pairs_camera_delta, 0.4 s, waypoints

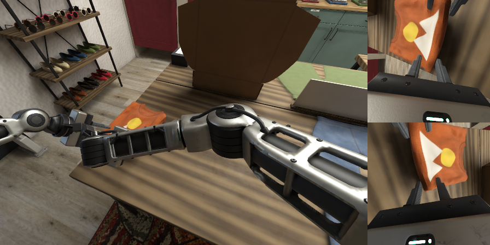R -194 75 541, -2 6 100, 33 -94 6, 36. L -303 39 572, 46 21 86, -32 94 -6, 36. Base. Head 0 49. Camera 1338, 0 -66 -75

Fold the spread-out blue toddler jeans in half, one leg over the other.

R: position x=+0 y=-19 z=-23 rotation rx=-6.9 ry=-2.0 rz=+1.8 | L: position x=-1 y=-18 z=-24 rotation rx=-6.5 ry=-2.5 rz=+2.1 | base forward=+0 left=+0 turn_left=+0.0 | head pan=+0.1 tilt=+0.0
